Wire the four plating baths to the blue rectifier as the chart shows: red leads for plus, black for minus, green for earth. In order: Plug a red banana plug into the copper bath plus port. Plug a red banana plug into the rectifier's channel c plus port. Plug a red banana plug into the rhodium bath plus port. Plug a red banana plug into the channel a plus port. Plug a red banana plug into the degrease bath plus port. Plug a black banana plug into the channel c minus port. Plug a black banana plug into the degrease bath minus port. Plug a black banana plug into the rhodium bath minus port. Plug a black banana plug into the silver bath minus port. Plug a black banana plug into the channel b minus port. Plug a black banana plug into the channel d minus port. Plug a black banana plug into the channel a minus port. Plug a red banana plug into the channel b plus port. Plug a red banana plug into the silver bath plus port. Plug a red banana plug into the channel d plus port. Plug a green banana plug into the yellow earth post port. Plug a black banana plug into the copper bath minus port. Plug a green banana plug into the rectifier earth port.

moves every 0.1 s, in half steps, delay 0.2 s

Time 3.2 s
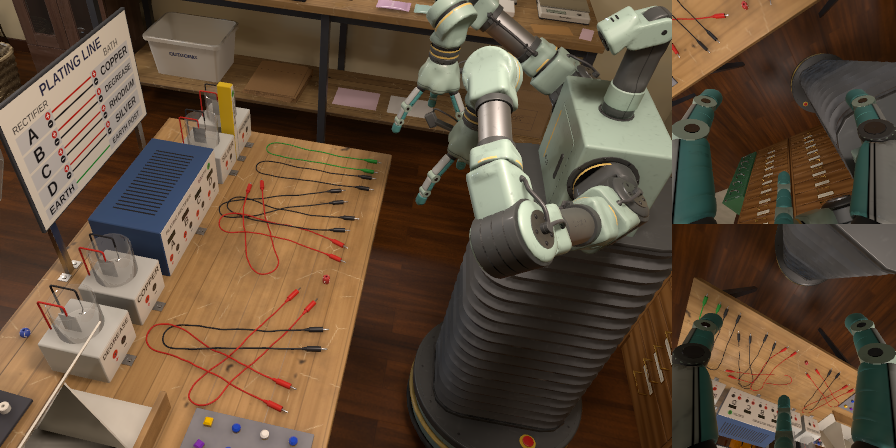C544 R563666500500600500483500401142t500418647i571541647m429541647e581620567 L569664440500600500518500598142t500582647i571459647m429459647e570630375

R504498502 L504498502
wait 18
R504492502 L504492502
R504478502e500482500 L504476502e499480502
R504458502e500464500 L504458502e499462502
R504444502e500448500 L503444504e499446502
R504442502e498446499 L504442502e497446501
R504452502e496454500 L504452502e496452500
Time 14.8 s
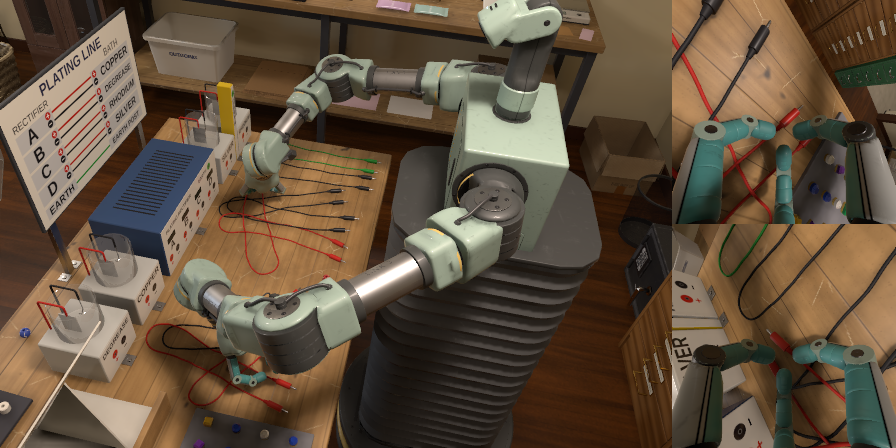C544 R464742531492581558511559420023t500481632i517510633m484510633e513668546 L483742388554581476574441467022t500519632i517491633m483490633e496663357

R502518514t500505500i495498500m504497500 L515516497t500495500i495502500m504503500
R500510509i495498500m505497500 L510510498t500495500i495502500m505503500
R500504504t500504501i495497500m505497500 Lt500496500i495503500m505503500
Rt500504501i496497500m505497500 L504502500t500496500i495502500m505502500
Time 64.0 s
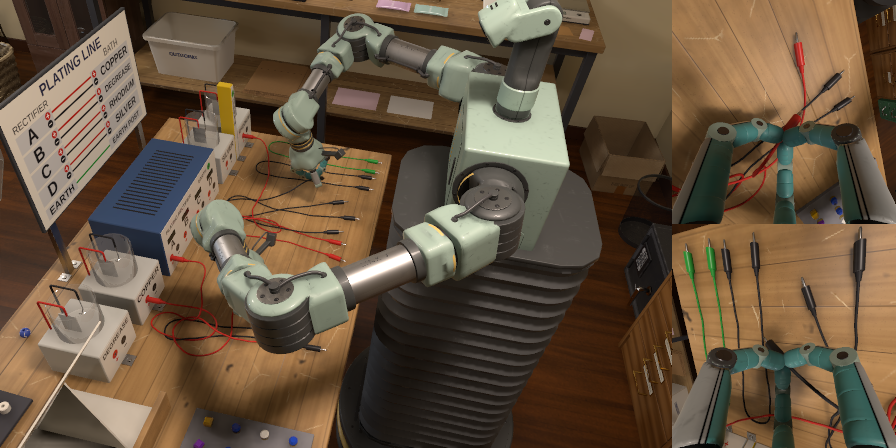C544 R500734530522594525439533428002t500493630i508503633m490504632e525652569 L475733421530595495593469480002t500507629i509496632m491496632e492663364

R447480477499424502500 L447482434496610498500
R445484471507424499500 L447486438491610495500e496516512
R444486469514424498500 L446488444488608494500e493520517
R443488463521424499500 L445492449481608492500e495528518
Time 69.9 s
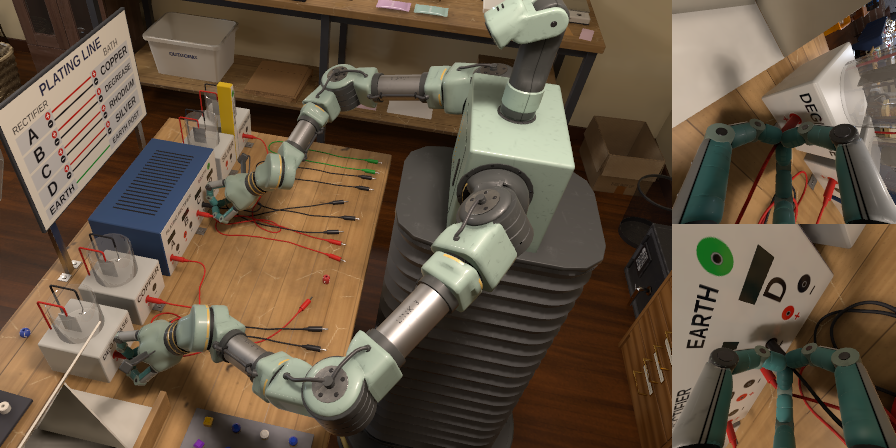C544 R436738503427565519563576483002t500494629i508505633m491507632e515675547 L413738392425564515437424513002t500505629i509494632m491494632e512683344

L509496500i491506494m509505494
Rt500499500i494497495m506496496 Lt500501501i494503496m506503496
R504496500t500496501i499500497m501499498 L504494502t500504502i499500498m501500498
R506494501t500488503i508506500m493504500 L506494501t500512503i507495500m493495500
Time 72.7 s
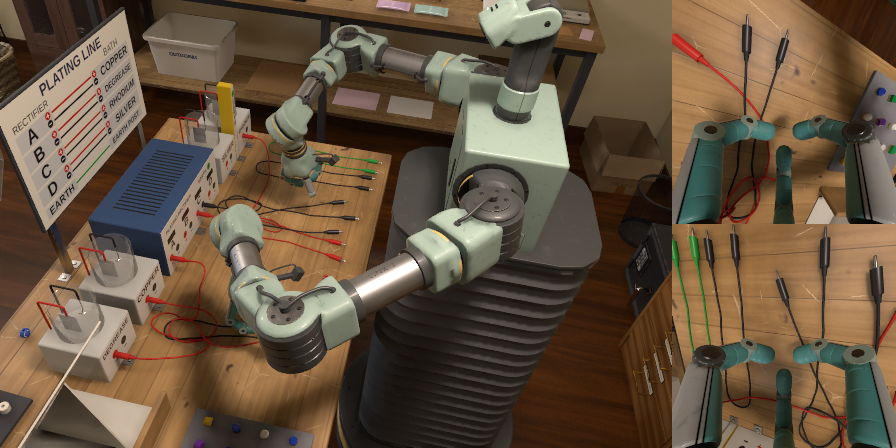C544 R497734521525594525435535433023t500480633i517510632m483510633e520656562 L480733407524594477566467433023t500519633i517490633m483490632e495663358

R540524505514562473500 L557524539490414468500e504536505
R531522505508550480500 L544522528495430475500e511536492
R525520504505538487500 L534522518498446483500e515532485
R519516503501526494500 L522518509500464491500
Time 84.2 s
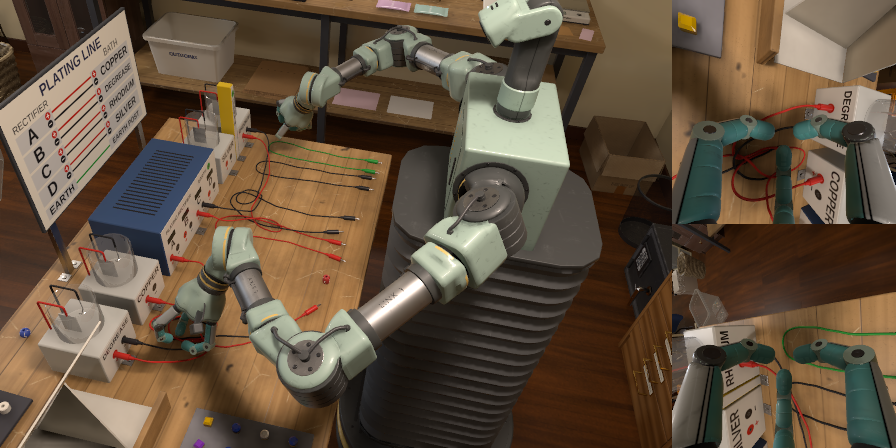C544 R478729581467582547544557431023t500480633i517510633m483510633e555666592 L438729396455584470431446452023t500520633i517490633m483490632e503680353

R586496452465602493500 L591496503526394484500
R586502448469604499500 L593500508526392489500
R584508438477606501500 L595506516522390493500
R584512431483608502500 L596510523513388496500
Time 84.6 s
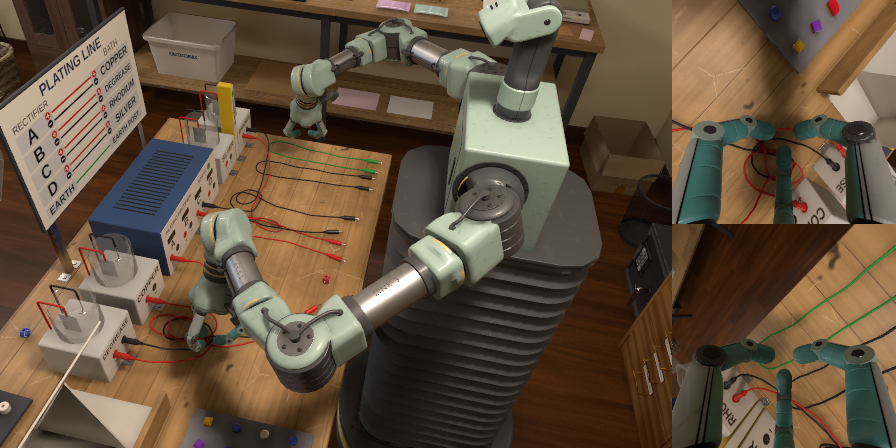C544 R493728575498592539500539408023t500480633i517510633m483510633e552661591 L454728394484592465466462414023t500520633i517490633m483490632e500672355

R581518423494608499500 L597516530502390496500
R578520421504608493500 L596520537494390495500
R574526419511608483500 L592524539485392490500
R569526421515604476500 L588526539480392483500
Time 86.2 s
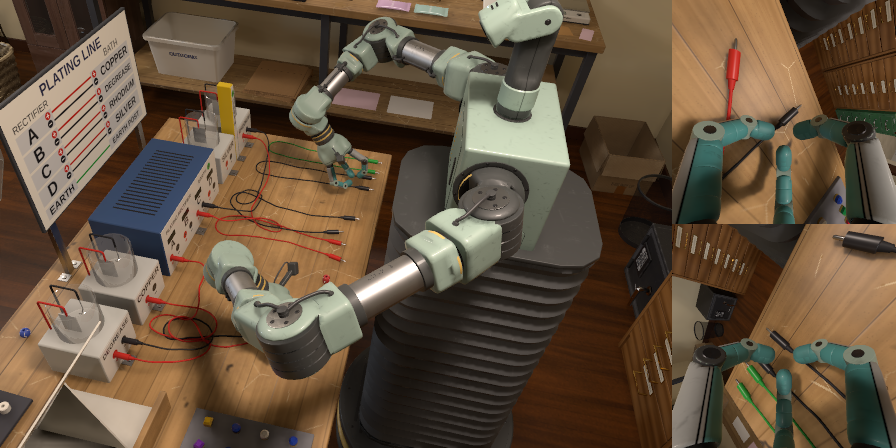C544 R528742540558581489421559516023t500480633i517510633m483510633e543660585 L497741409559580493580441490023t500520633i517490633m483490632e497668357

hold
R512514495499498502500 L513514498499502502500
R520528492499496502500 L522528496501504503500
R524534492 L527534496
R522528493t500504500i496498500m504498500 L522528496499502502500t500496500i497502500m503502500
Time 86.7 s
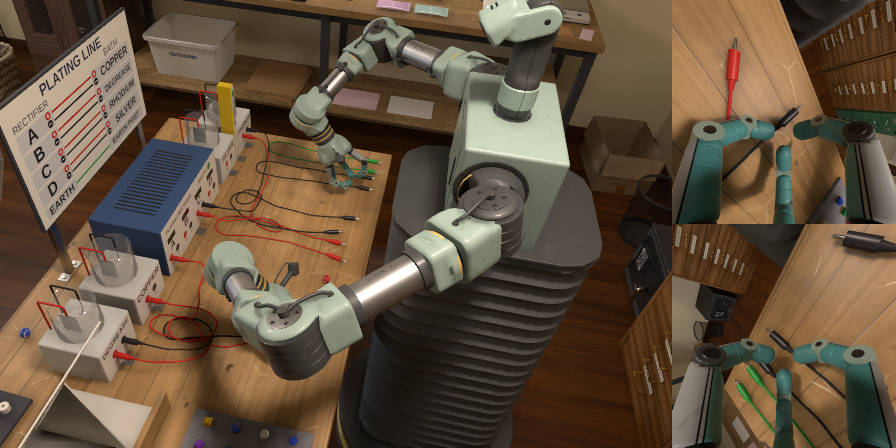C544 R528742540558581489421559516023t500480633i517510633m483510633e543660585 L497741409559580493580441490023t500520633i517490633m483490632e497668357

R515518497500498500500t500505500i495497500m504497500 L515518497t500495500i496503500m504503500
R510510498t500505500m505497500 L510510498t500495500i496503500m504503500
R505506498t500505500i495497500m505497500 L505506498t500496500i496503500m504503500
Rt500505500i495498500m505498500 Lt500496500i496502500m504502500
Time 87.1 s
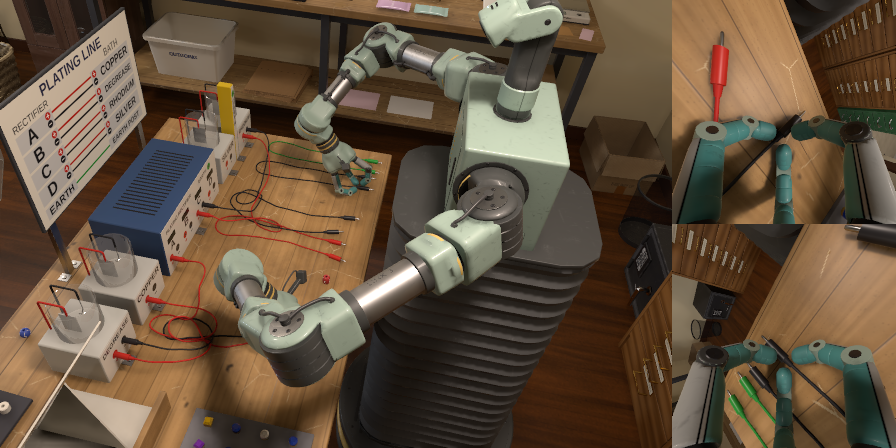C544 R531747539558581490420559514017t500484633i514508633m486508633e543664585 L501747408558581492580441489018t500516633i515491633m485491633e498671356

Rt500500499i495498500m505498500 L503504499t500496500i495502500m504502500
R504506500i495498500m501500500 L503504499t500501500i495502500m505502500
Rt500499500i498499500 Lt500500499i499500499m501500499
R504506500t500503499i496499497m504499497 L504506497t500497497i496501496m505502496
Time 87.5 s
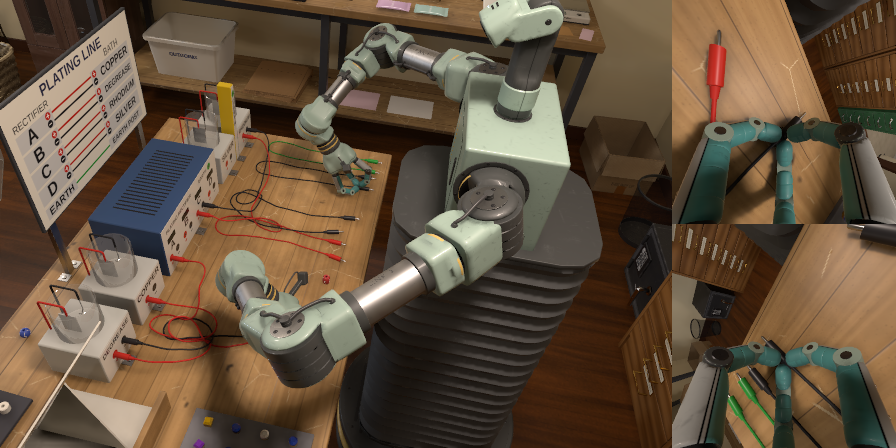C544 R532748538557581490420558514008t500487633i509505633m489505633e543664585 L501748408558581492580442489008t500513633i511495633m489494633e498672356

Rt500505498i495499496m506499497 Lt500495497i495501496
Rm506500497 Lt500496499
hold
Rt500503499
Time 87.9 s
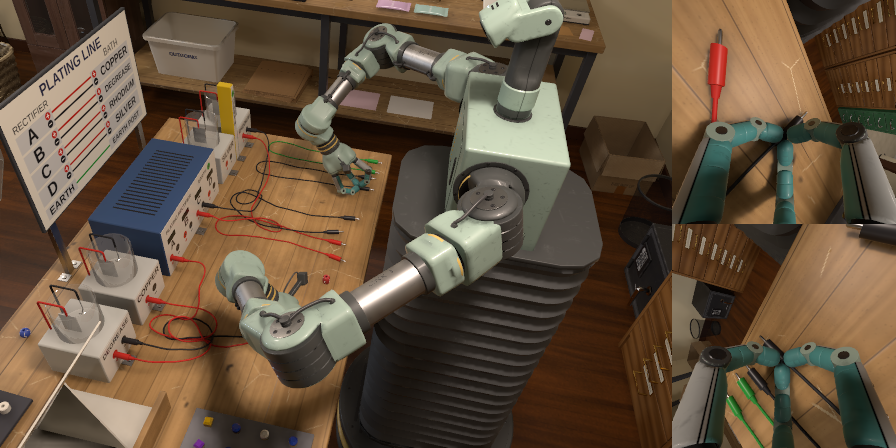C544 R531748538557581490420558514007t500486632i509504633m489504633e543664585 L501748408558581492580442489007t500513631i510496632m490496632e498672356

hold
hold
R504496500498498499500 L503494499500504500500
R502484501500492500500 L501482503500510500500
R496470503500478504500 L495468509502524505500
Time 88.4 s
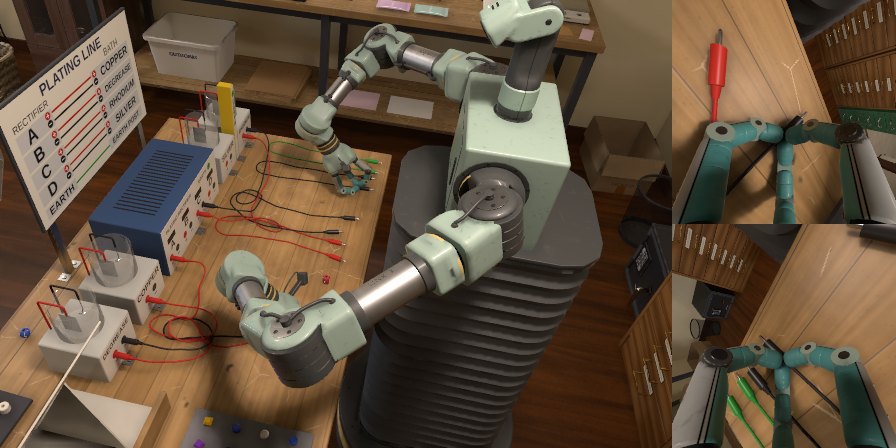C544 R531748539557581490420558514005t500489631i509504633m490504633e543664585 L501748408558581492580442489006t500511631i510496632m490495632e498672356

R487456504501460512500t500501501i493498495m507498496 L489456517503540511500i494502496m506502496
R477450510499442520500i492498494m507498495 L481450528508560520500i494502496m506502496
R467450516497428528500t500501500 L473448535511574526500i493502496m507502496
R456450524491416534500t500503498i493497495m508497495 L461450545517588532500t500498499i493502495m508502495
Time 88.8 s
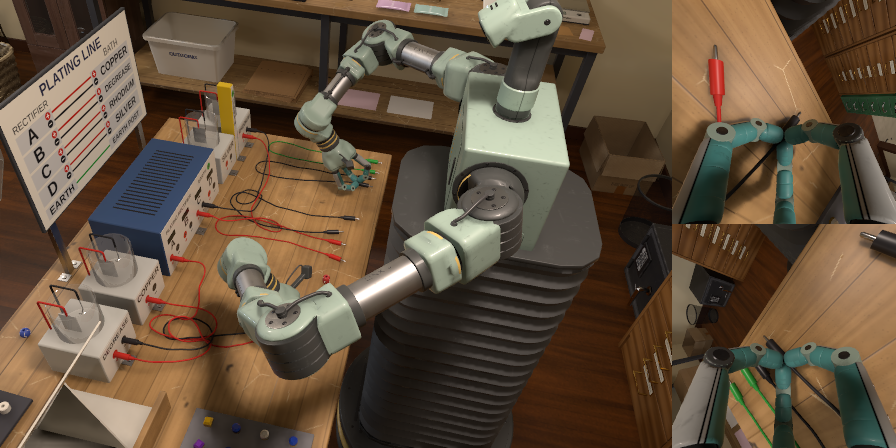C544 R530744539555583498417555502004t500490631i509504633m490505633e542662584 L500743410553583484580445476005t500510631i509496632m490495632e497669358

R446452530488406536500 L453454550522598532500i492503495e477488540
R436456536485400533500 L445458557525604526500i491503494m509503494e480502543
R430460538484396526500 L441460562524608519500t500497498i491503493m509503493
R424466537488394514500i492497495m508497495 L435466568516610508500
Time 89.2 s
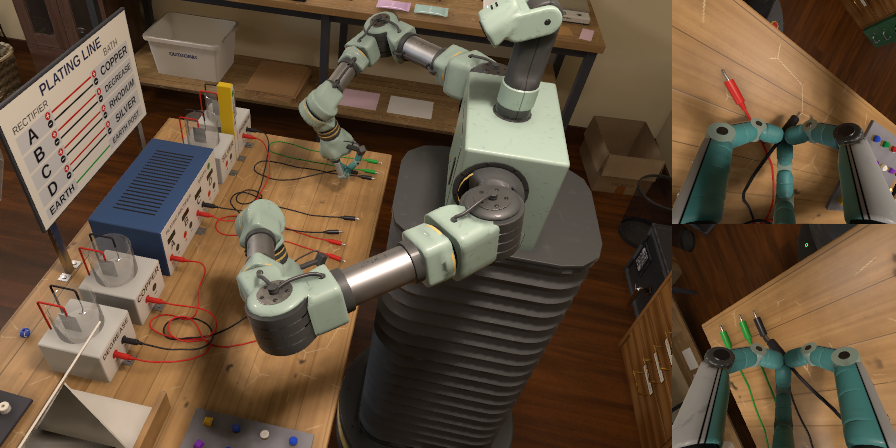C544 R522736544535592516417538459004t500490631i509504633m490505633e543657585 L492736417527593473564462434004t500510631i509496632m490495632e492665365

R419470534495392504500t500502499i491497494m509497494 L432470573507610504500t500498499m510503493
R415476528507392499500t500503499i490496494m509496494 L430478581495610502500e470518595
R412482522515392497500i490496493m510496493 L431484588484610501500t500496498i491504494m509504494
R412490513526392498500 L432490595475610505500
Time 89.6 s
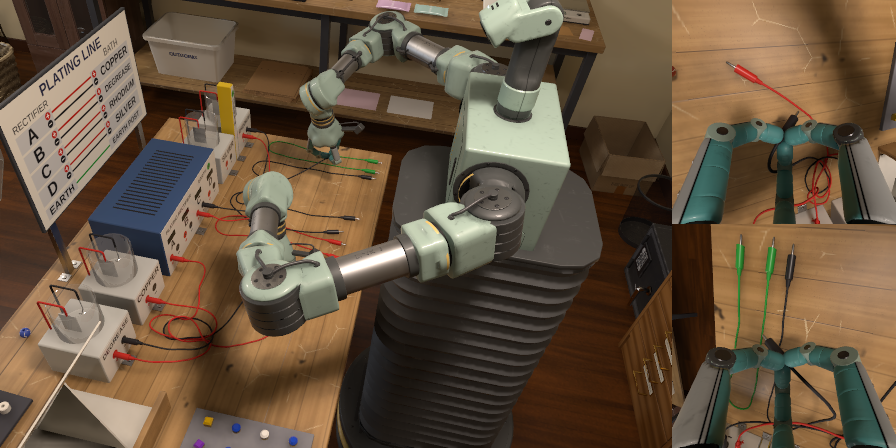C544 R510732550517596523447528420002t500492630i509503632m491503632e546657587 L482731427507596473521472406004t500509631i509496632m490495632e488666374

R411494505532394499500i489496493 L434494601469608511500
R412500499537396506500 L437500607468606517500t500496498e491526624
R411504494539396511500t500503499 L438506610469606524500i491504494m509504494e500530608
R409508488536396517500 L439510612474606529500t500497499
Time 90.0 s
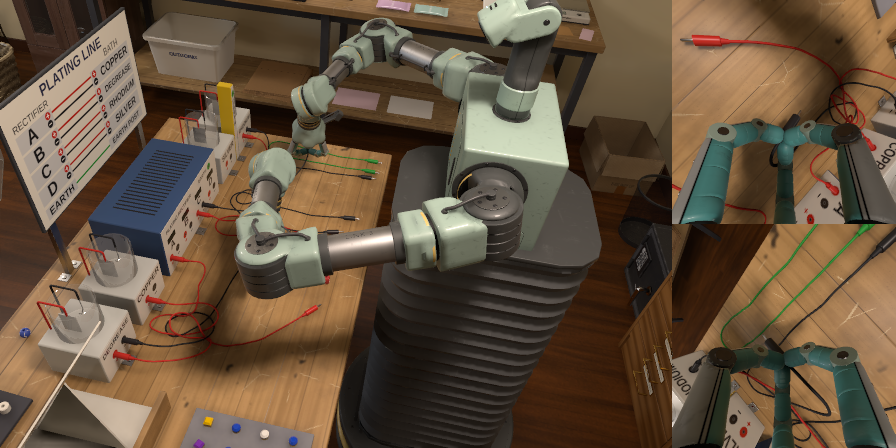C544 R493730554496591541510541410002t500492630i508503633m491503633e540659583 L468729444481591463458459419002t500508630i509496632m491496632e484668393

R410512487535396520500 L439514612477606531500
R412516488526400523500 L438518605484604530500e530598525
R413520490519402524500 L438520596490602528500e526580498
R419522496512408520500 L439522583496594525500e519554476
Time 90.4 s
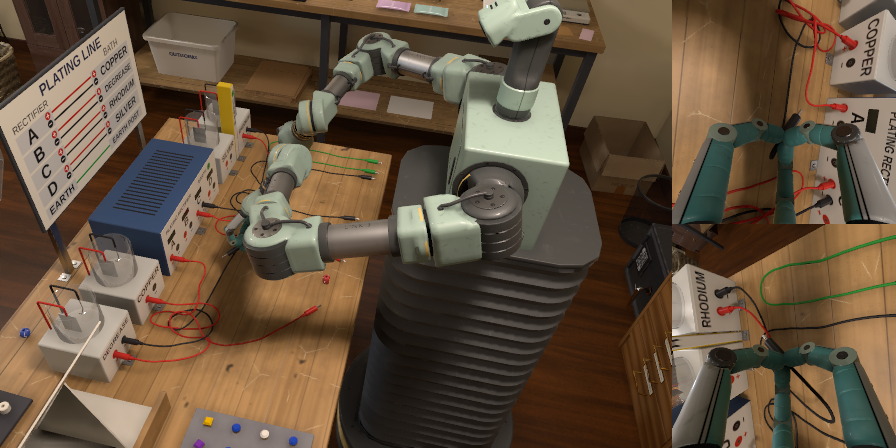C544 R478731553467582547548558434002t500492630i508503633m491503633e539668581 L458731461452582470430443457002t500507630i509496632m491496632e485675409

R427522498507416517500 L441522569501586521500e510526464
R438520502504434513500 L447522549502568514500
R451520504503452508500 L454520532503550508500
R462514503500472504500 L464516517503530504500
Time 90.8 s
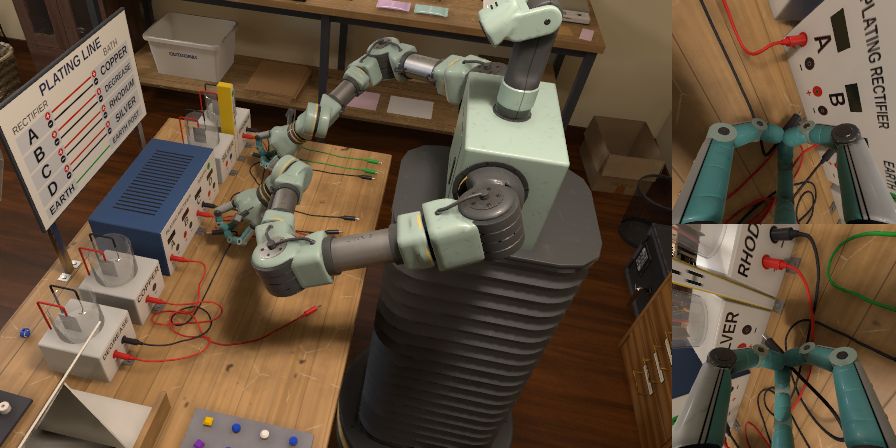C544 R462735552436572526567569474001t500492630i508503633m491503633e546673585 L446735478431573501427431503002t500507630i509496632m491496632e489686408

R471506503 L473508508
R481500501i490496493m510496494 L483500502504506502500
R489498499t500502500i492497495m508497495 L489498499
R494498499t500502499i492497494 L494496499
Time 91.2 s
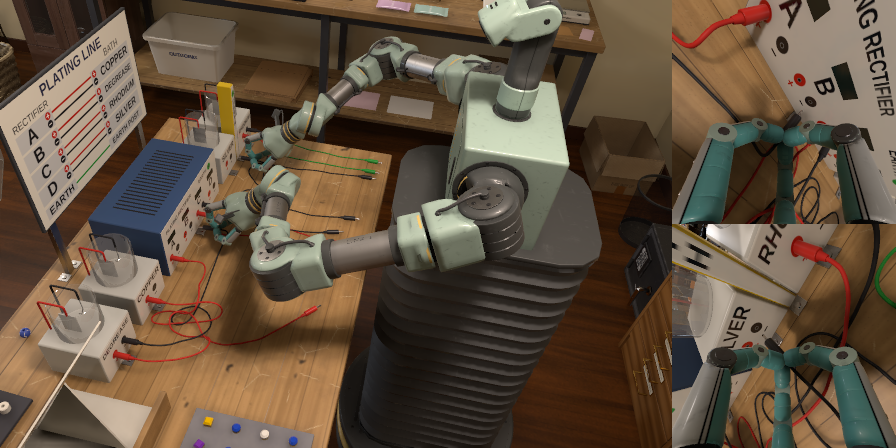C544 R455738553431571515569571486001t500492630i508503633m491503633e548673586 L440738482431571513430430515002t500507630i509496632m491496632e488685405

R496496498i491497494m509497494 L496498498
hold
hold
hold
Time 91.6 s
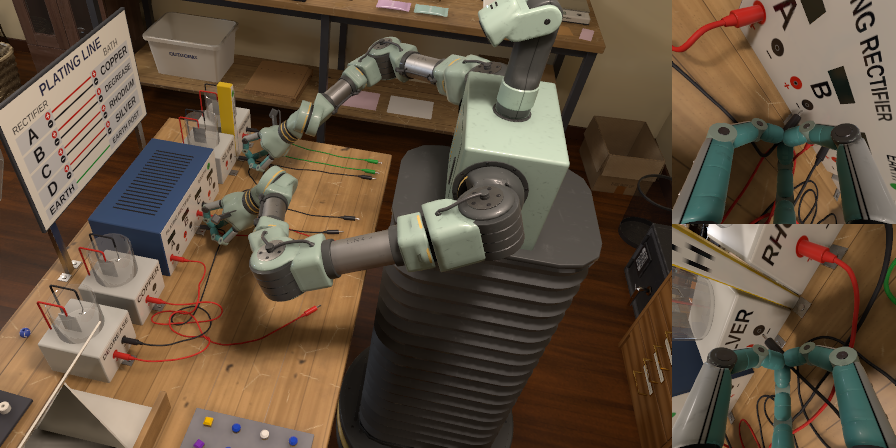C544 R454738553431571515569571486001t500492630i508503633m491503633e547673585 L439738483431571514431429515002t500507630i509496632m491496632e488685405

hold
hold
L502496496
L501496494
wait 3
R499498497 L501498498502500510500
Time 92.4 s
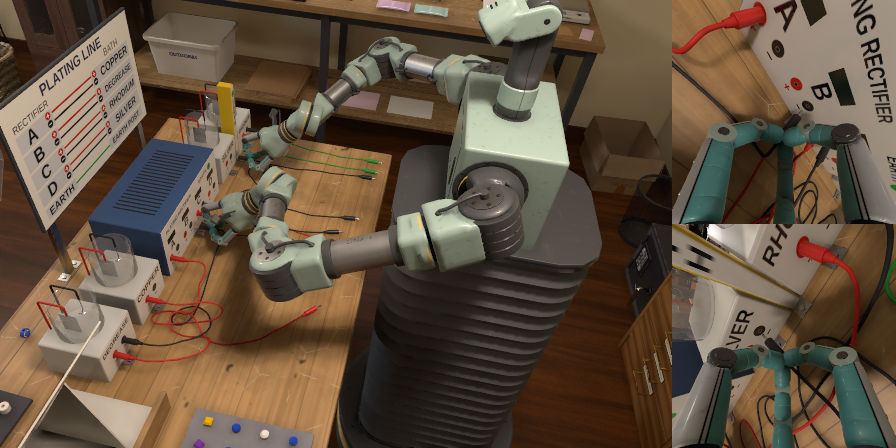C544 R454738553431571515569571485001t500492630i508503633m491503633e547673585 L439738482431571514431429514002t500507630i509496632m491496632e488685405

R497498496500502500500 L499500497502502517500
R496498495 L496502498503502515500
R495496497 L494498499
R492496498 L491498500503500504500
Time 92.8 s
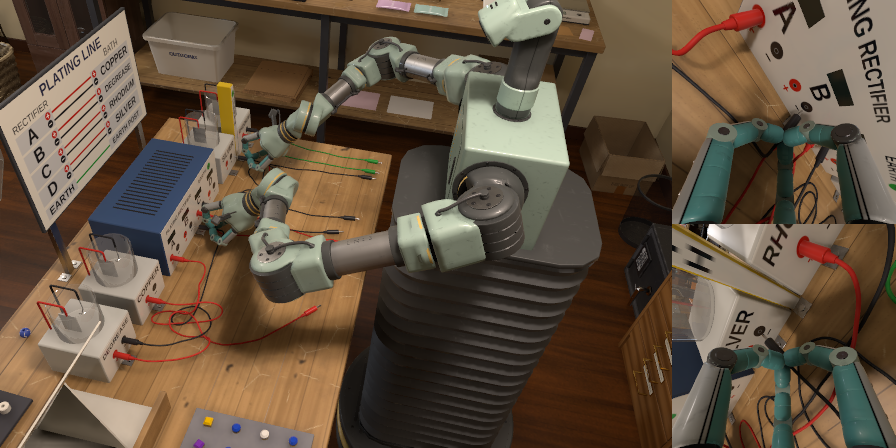C544 R453738553431571515569571485001t500492630i508503633m491503633e547673585 L438738482428568515434426514002t500507630i509496632m491496632e489686404

R487496500 L488498501
R483496502 L483496502
R480496503 L478496502
R478494504 L475494500
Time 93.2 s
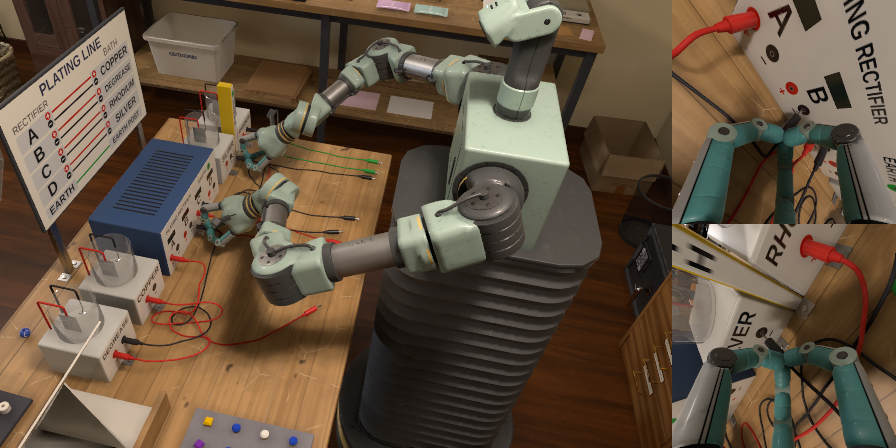C544 R452738553431571515569571485001t500492630i508503633m491503633e546673584 L437738482425565516437424514002t500507630i509496632m491496632e489687404

R473492504500500500500t500503499 L471492499
R470494505i490495493m510496493 L469494499
R470494505t500504498i489494492m511495492 L469494499
Rm511494492 L470496500
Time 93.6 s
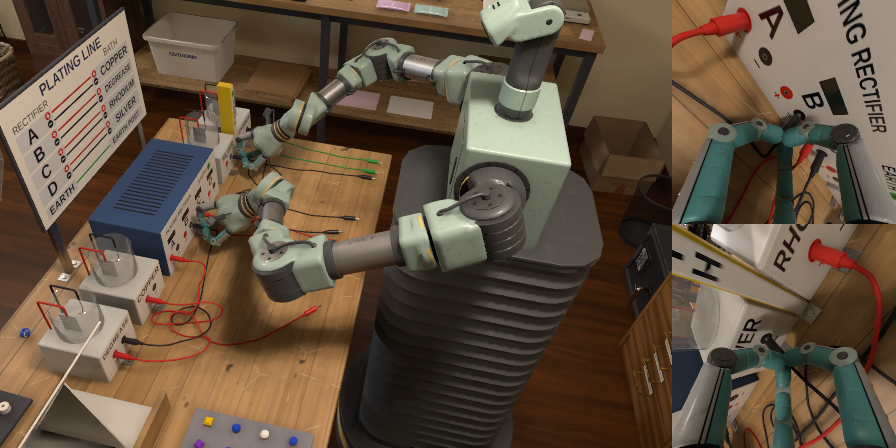C544 R449738554431571515569571485001t500493630i508504633m491504633e544673583 L434738483426565516437424514001t500506629i509495632m491496632e489686405

hold
Lt500498500i490506494m510506494
hold
R483496502
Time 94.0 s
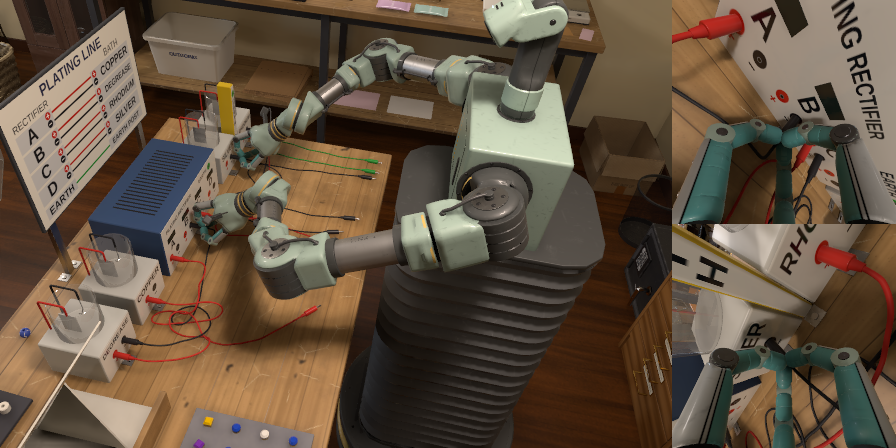C544 R447738554431571515569570484001t500494630i509505633m491505633e542673582 L432738484426565517436424514002t500506629i509494632m491495632e489685406

Ri488493492
hold
R490496502 L488496498
R503496499 L502496496
R509496496 L508496497
R509496496 L509498496
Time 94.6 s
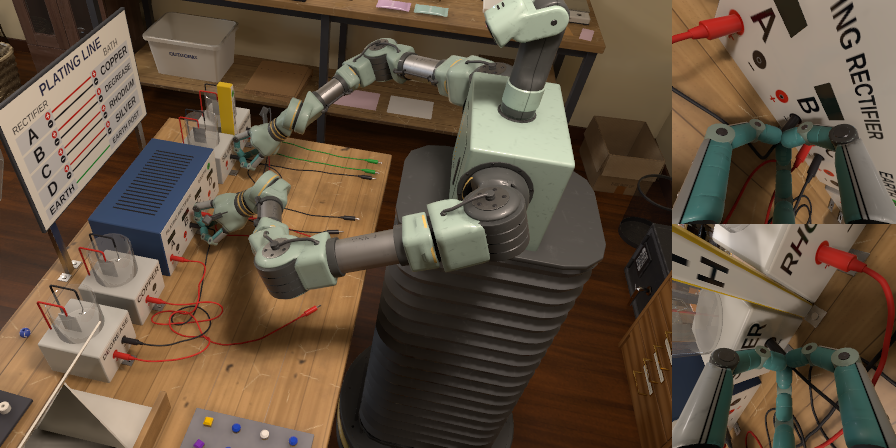C544 R447738554431571515569570484001t500495630i509505633m491506633e542673582 L432738484426565517437424514002t500505629i509494632m491494632e488685406

Rt500501499i490494493m510495493 Lt500499499i492505494m509505494
R504496497t500496500i497499496m503499496 L504496497t500504501i498501497m503501497
Rt500492502i504503499m497503499 Lt500509502i504497499m496497499
R506494497t500488503i508506499m492506499 L506494497t500512503i508494500m492494500
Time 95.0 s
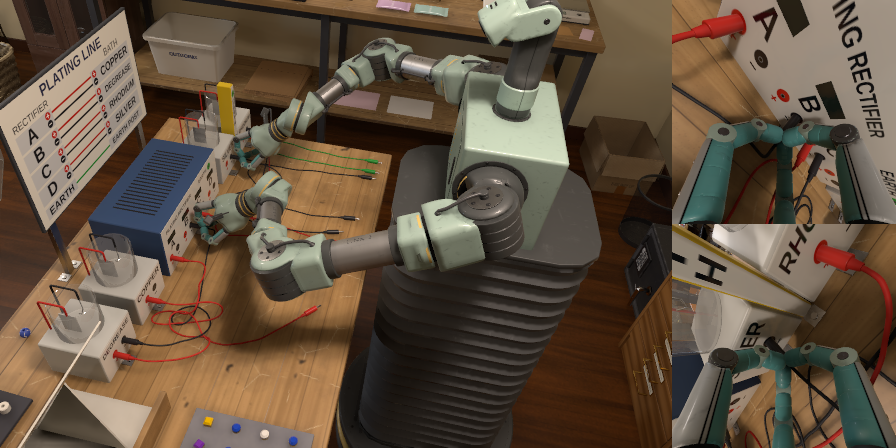C544 R448738554431571515569570485001t500494630i508504634m491504633e543673583 L433738483425565516437424513001t500506630i509495633m491495633e488686405

R516488495500504500500t500489503i509507500m492506500 L515488497500496500500t500512503i509494501m492494501
R525480495500510500500t500494501i506504501 L525480495500488500500t500505501i505497501
R538472497499524497500t500499500m498501501 L538472493499472497500m498499500
R551466502498540495500 L549468489499452493500
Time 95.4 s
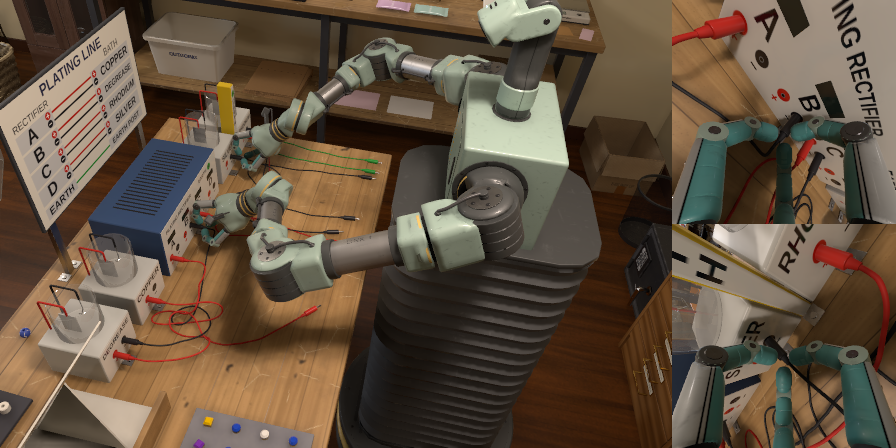C544 R448738554431571516569571484019t500482633i515509632m485509632e544673583 L433737483425565516437424513020t500518633i515491632m485491632e489686405

R565466509496558491500 L557466482500432487500
R579468521494574486500 L564468473502416479500e519524589
R587470532490584481500i500499500 L564470464505408473500e520518587
R587474541484584478500 L562474460509408471500e512502572
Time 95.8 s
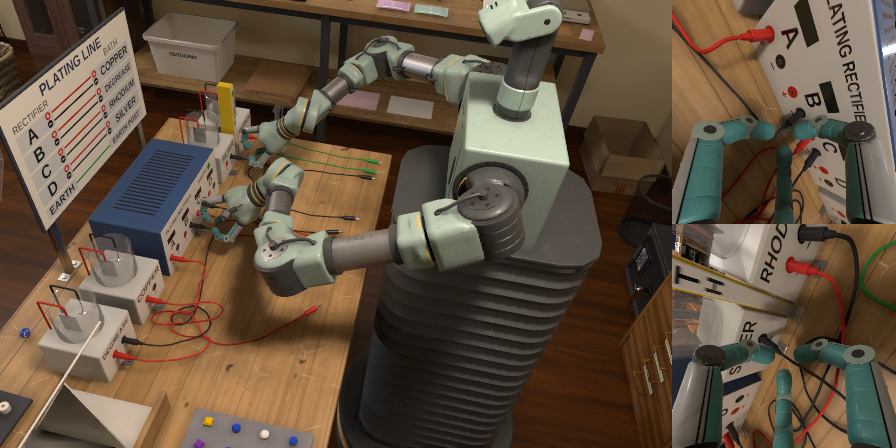C544 R456733555437573527566569470023t500481633i517510633m483510633e544672584 L440733481426567499433426498023t500520633i517490633m483490632e490688412

R587476545480582478500 L557478460513412471500e489454546
R589480551473586479500 L556480457521410468500e465400515
R595482556466592478500 L561480453528402467500e454370489
R600488555460596481500 L566484451537394468500e460388463
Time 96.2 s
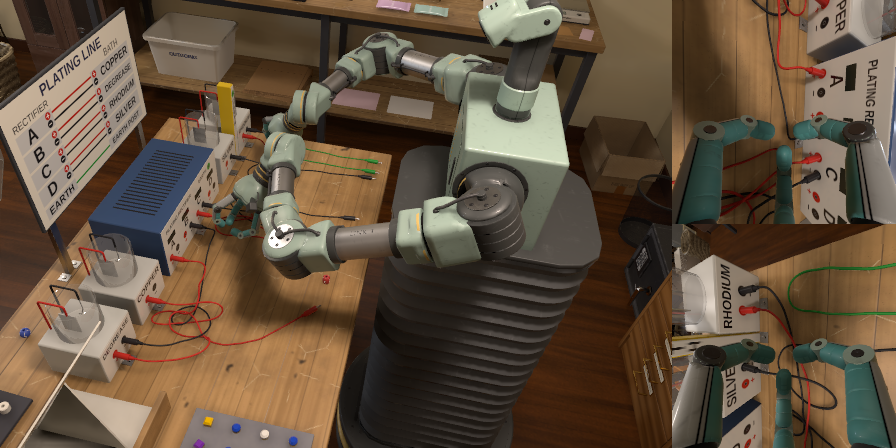C544 R471730561462581544551558437023t500481633i517509633m483510633e543668583 L451730475446579470432438460023t500520633i517490633m483490632e492689423

R603490549457600487500 L571488458542390472500e474430446
R602496533458602494500 L575494474544390480500e483460437
R599500518462602500500 L578498489543388486500e490484436
R596506498470604505500 L583504510535386493500e495492459
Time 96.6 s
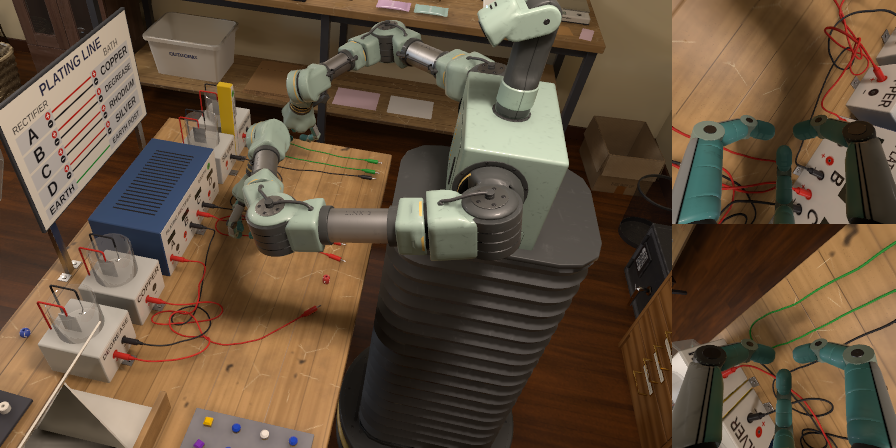C544 R487728570493592537515538409023t500481633i517509633m483510633e548662588 L461728467480591465458460419023t500520633i517490633m483490632e485671418

R593510481479606505500 L587510528526384498500e498496483
R588516461494608499500 L589516549512384499500e500490522
R584520447504608493500 L591520563497384496500e503488556
R575524438515604481500 L589522576484386487500e510500584
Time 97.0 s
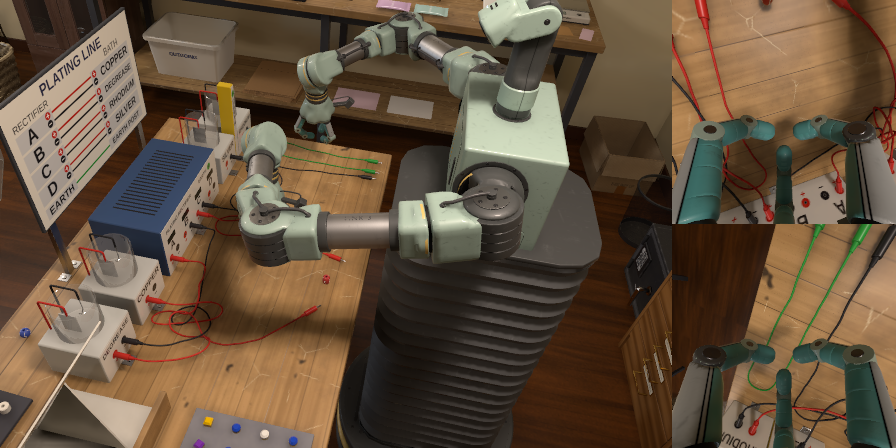C544 R504729571508598519459520411023t500481633i517509633m483510633e560659595 L475729468502598480516480403023t500520633i517490633m483490632e484668410

R570526435520602470500 L585524579476388476500e516508594
R564526439520598461500 L578526575475392466500e520518587
R558524445519594456500 L571526567477396458500e519524567
R552524457512584456500 L562526555482406457500e517538536
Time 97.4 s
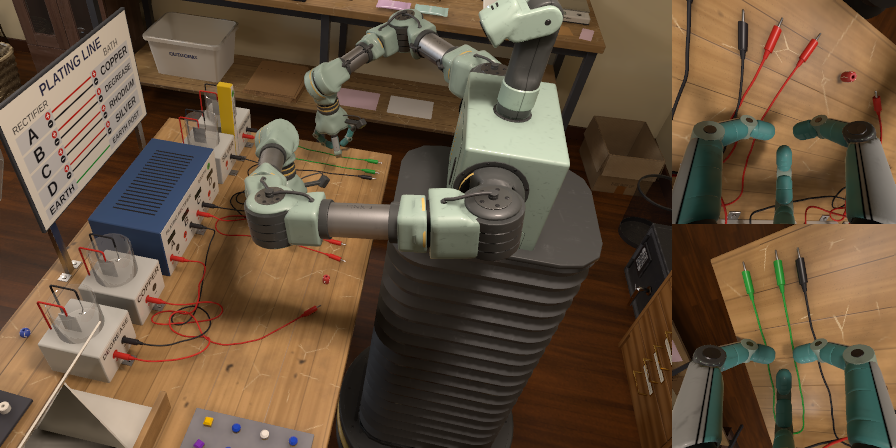C544 R517734562525596514418528450023t500481633i517509633m483510633e557657593 L490733480519596482570473434023t500520633i517490633m483490632e485667421

R544522469507574461500 L552524543490416459500
R535522480501560471500 L540522528494430468500
R527520487499548479500 L528518515498444478500
R517516493498532490500 L518516505499462488500
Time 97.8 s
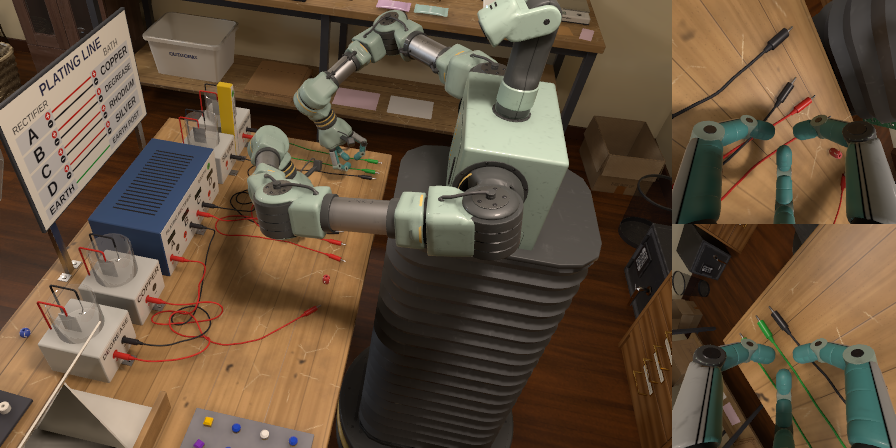C544 R526738554552586501415552497023t500481633i517509633m483510633e549657589 L502738490550586490585449483023t500520633i517490633m483490632e487672429

R512512495 L512514502
L507508499
hold
L504498497502500501500
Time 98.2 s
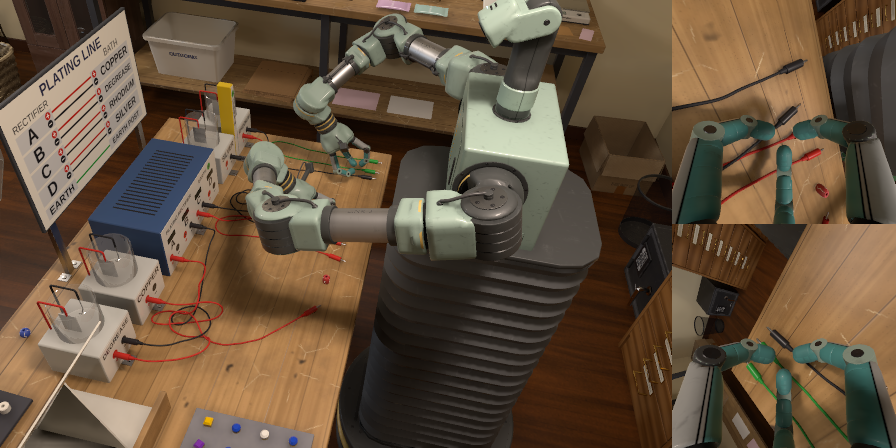C544 R530741552558581489421559514023t500481633i517509633m483510633e550660589 L506741493559581502581441505023t500520633i517490633m483490632e488677424

L502498496
hold
hold
R512514495502498501500 L513512498500502500500
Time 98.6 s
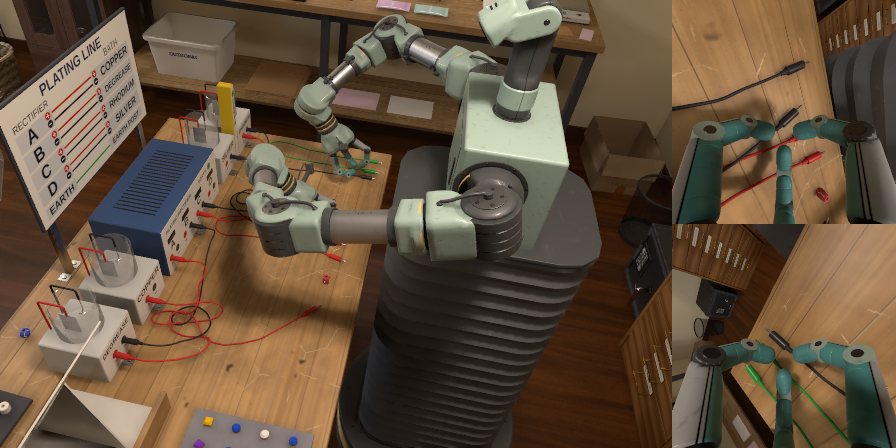C544 R530742552558581488421559515023t500481633i517509633m483510633e550660590 L506741493559581504581441506023t500520633i517490633m483490632e488677424

R523528491502496501500 L522528496
R525534491 L526534498
R522528493t500504500i496498500m504498500 L522528498t500495500i496502500m504502500
R513518496t500505500i495498500m505497500 L514518498t500494500
